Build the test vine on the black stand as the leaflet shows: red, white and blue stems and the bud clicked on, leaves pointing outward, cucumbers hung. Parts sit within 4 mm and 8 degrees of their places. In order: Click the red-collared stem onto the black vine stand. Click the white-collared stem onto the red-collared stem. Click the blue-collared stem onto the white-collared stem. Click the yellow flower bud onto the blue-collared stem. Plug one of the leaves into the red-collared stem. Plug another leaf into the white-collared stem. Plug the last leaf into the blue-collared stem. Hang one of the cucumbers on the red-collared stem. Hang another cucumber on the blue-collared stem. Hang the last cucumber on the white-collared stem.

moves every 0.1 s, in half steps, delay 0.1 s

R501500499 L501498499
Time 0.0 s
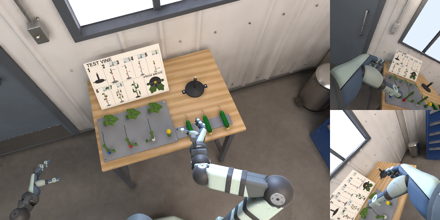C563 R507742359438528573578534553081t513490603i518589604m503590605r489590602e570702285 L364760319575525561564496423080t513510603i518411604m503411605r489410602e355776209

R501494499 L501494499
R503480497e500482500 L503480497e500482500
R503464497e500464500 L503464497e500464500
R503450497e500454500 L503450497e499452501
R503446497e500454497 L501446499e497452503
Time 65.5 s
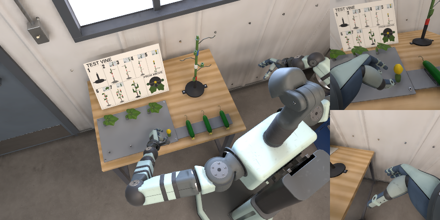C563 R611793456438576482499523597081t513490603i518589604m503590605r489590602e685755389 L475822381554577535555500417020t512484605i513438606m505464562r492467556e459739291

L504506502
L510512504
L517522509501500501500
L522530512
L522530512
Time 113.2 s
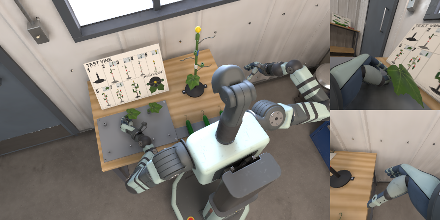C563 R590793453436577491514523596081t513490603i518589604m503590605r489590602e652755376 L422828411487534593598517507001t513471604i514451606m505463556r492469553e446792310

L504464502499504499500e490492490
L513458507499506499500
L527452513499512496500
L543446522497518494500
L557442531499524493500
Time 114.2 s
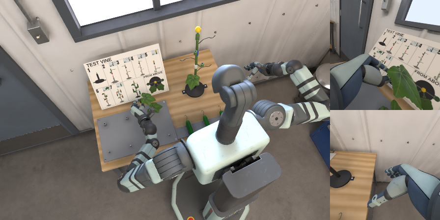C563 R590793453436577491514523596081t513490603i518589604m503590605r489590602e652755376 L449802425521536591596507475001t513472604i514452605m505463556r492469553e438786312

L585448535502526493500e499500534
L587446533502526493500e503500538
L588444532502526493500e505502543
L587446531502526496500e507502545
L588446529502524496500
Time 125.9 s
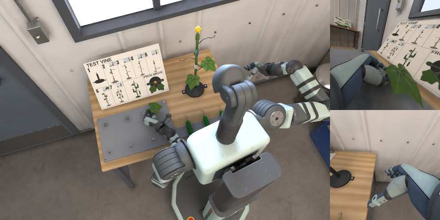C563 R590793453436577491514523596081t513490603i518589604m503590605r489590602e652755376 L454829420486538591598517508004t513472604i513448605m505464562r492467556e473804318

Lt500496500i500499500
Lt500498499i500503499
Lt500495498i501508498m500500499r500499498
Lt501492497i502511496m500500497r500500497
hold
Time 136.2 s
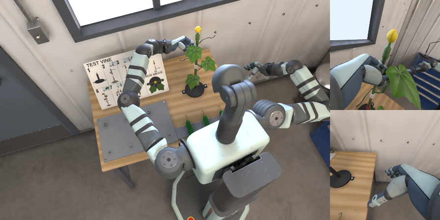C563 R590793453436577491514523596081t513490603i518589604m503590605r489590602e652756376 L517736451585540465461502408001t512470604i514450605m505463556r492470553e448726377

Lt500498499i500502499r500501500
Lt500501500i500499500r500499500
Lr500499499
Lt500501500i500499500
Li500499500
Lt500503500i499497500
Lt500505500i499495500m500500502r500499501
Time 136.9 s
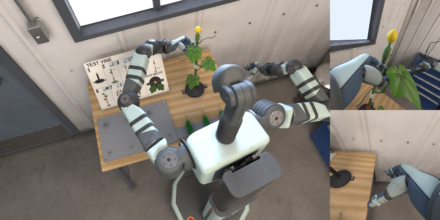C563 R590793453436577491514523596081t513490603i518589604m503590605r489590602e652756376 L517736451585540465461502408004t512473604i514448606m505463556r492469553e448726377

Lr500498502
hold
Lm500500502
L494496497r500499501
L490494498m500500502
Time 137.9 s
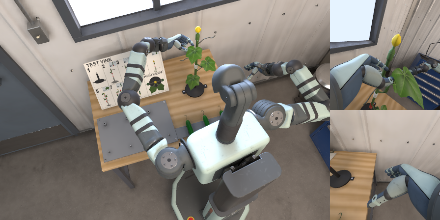C563 R590793453436577491514523596081t513490603i518589604m503590605r489590602e652756376 L511734453586538466462502407011t512477604i513443606m506464562r492466555e447724377

L449530485483488483500
L450546476478486480500
L453554473477484478500
L454562472475484477500e467582460
L455562473477484475500
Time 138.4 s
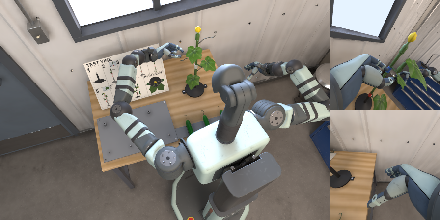C563 R590793453436577491514522596081t513490603i518589604m503590605r489590602e652755376 L497746448595515473475489404011t512477604i513443606m506464562r492466555e436741367

L457564475477486475500
L460564475477486475500
L461562476475486474500
L462562478475486474500
L465560478477486475500
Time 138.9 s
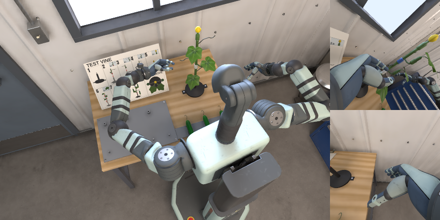C563 R590793453436577491514523596081t513490603i518589604m503590605r489590602e652755376 L488761444598490485482474405011t512477604i513443606m506464562r492466555e432758355

L468560478477486475500
L474552481479488478500
L481544483482488481500
L488528487486492486500
L493518490492494491500
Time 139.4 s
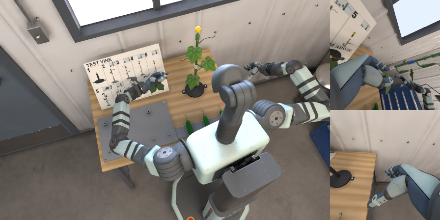C563 R590793453436577491514523596081t513490603i518589604m503590605r489590602e652755376 L481774440595469500487459410011t512477604i513443606m506464562r492466555e432769346

hold
L499502496499500499500
L499498499
hold
hold
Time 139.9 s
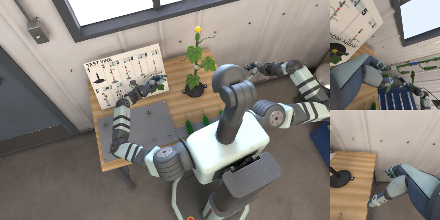C563 R590793453436577491514523596081t513490603i518589604m503590605r489590602e652755376 L480775439594467502487457411011t512477604i513443606m506464562r492466555e432770345

B499500501
B491503511
B476508529
B462512545
B455513552
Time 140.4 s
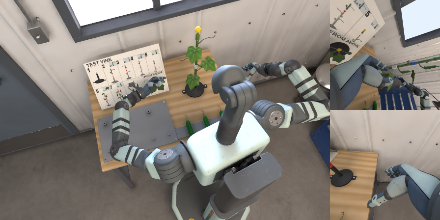C563 R583794450437576487509523597081t513490603i518589604m503590605r489590602e649756374 L475776431594467507491456410011t512477604i513443606m506464562r492466555e432770327

B459512548
B471509535
B487504515
hold
hold
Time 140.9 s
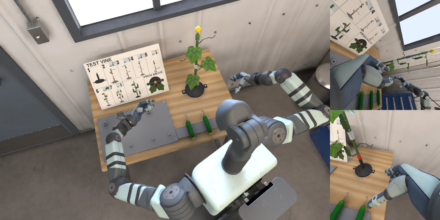C563 R571793436439577481497522597081t513490603i518589604m503590605r489590602e646755372 L466775403593467518502457410011t512477604i513443606m506464562r492466555e435770304

hold
hold
hold
hold
hold
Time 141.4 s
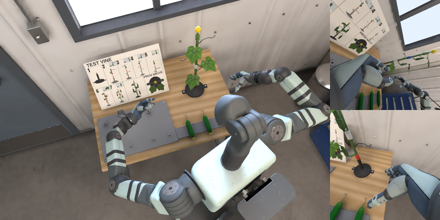C563 R571793437439577481497522597081t513490603i518589604m503590605r489590602e646755372 L466775405593467518502457410011t512477604i513443606m506464562r492466555e434770304

hold
hold
hold
R497502494499502499500t500503501i500497501m500496500r500496500
R492510494496506498500t500507501i500493501m500493500r500493500
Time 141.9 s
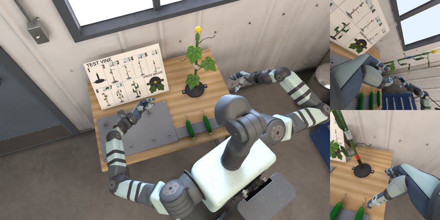C563 R571793437439577481497523597081t513490603i518589604m503589605r489590602e646755372 L466775405593467518502457410011t512477604i513443606m506464562r492466555e434770304

R482520490493512498500t500510501i500490501m500490500r500490500
R475530485487518498500t500511500i500490500m500489500r500490500
R469540479483524497500t500511500i500490500m500489500r500489500
R465544475480526497500t500511500i500490500m500489500r500489500
R465542472478526494500t500502500i500498500m500496500r500494500
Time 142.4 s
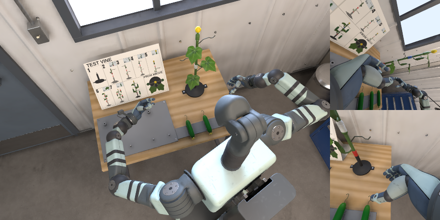C563 R565801434438576482512533594056t513505605i518574606m503574605r490574602e645751379 L466775405593467518502457410011t512477604i513443606m506464562r492466555e434770304

R470538471476526492500t500506500i500498500m500499500r500495500
R477532470476526489500t500501500m500499500r500499500
R485528470476526487500t500504500i500496500m500495500r500497500
R491522470478524482500t500503500i500496500
R494518470479522478500t500502500i500499500m500499500
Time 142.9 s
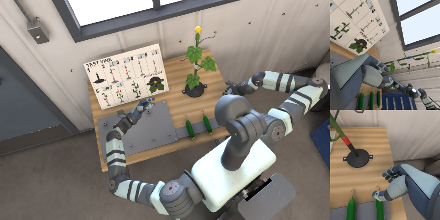C563 R559811427440578480537548579045t513510605i518569606m503568605r490568602e632726399 L466775405593467518502457410011t512477604i513443606m506464562r492466555e434770304

R494512473481522477500t500509499i500495499m500498499
R495510474485522476500t500499500i500499500m500499500
R498506474488520473500t500506500i500495500m500497500
R499504476488520473500t500497500i500501500m500500501
R499504479489520471500
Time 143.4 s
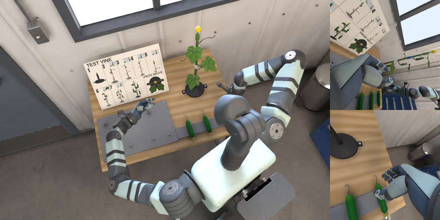C563 R557814420456587479564547561036t513516605i518564605m503565605r490567602e606710413 L465775405593467518502457410011t512477604i513443606m506464562r492466555e434770304

R502504482491520470500t500497500i500502500m500501500
R500502483494520470500
R500502483495520469500
R500504486495520469500
R500506486497520470500
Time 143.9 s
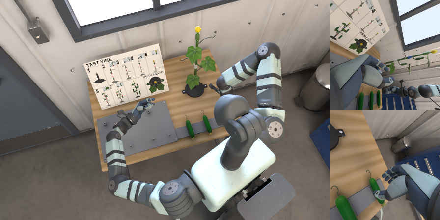C563 R558816416475595479582532547040t513513604i518566605m503566605r490567602e581708416 L465775405593467518502457410011t512477604i513443606m506464562r492466555e434770303

R499506487499520470500
R500508489499518470500
R499510490499518473500
R499512490501516477500
R499510493500512483500
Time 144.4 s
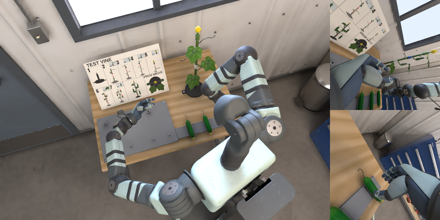C563 R558818413496598481595510531040t513513604i518566605m503566605r490567602e563713416 L465775405593467518502457410011t512477604i513443606m506464562r492466555e434770303

R499506496499506490500
R501502499e480502494
Re492498497
hold
hold
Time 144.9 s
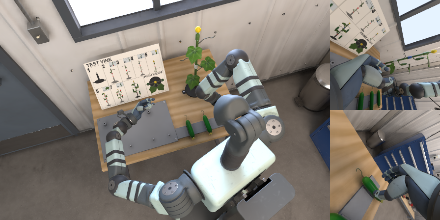C563 R558819413502598481596503527040t513513604i518566605m503566605r490567602e559714415 L465775405593467518502457410011t512477604i513443606m506464562r492466555e434770303

R501500499
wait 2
R503506497
R503514497
R504526499501502499500
R506534497
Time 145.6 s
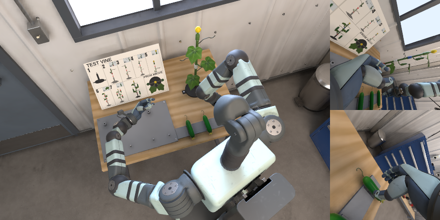C563 R558822412502598480596504527040t513513604i518566605m503566605r490567602e558717415 L465775405593467518502457410011t512477604i513443606m506464562r492466555e434770303

R504536496
R504534496
R503530494
R503526494
R503518494
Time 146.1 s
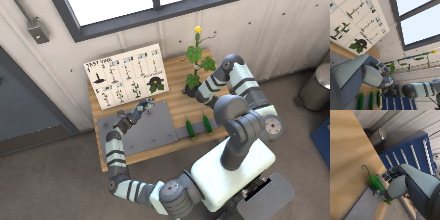C563 R559831412502598481596503526040t513513604i518566605m503566605r490567602e556724415 L465775405593467518502457410011t512477604i513443606m506464562r492466555e434770303

R502510496
R500504497
hold
hold
hold
Rt500504500i500497500m500496500r500496500
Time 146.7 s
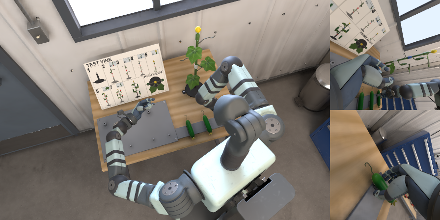C563 R559833411502598481596503527040t513513604i518566605m503566605r490567602e555725415 L465775405593467518502457410011t512477604i513443606m506464562r492466555e434770303

Rt500505500i500495500m500495500r500495500
Rt500505500i500495500m500495500r500495500
Rt500505500i500495500m500495500r500495500
Rt500504500i500495500m500495500r500495500
Rt500504500i500495500m500495500r500495500
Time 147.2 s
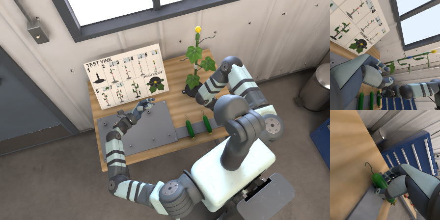C563 R559833411502598481596503527027t513519605i518559605m503558605r490559602e555725415 L465775405593467518502457410011t512477604i513443606m506464562r492466555e434770303

Rt500502500i500495500m500495500r500495500
Rt500499500i500495500m500499500r500495500
Rt500504499i500498499m500499499r500495500
Rt501511498i500497499m500498499
Rt501517496i500495498m500496499r500498499
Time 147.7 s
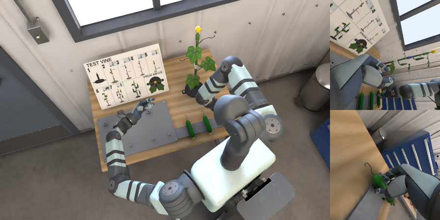C563 R559833411502598481596503527023t513520605i518556605m503556605r489554603e555725415 L465775405593467518502457410011t512477604i513443606m506464562r492466555e434770303

Ri500493498m500496499r500497499
Rt501516496i500492498m500495498
hold
hold
R501496499
R500490500
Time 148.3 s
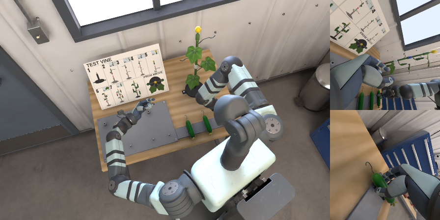C563 R559833411502598481596503527022t513521605i518555605m503555605r489554603e555725415 L465775405593467518502457410011t512477604i513443606m506464562r492466555e434770303

R501482501501498501500
R503476503501496504500
R505474509501494510500
R509474519500492517500
R512478530501488524500
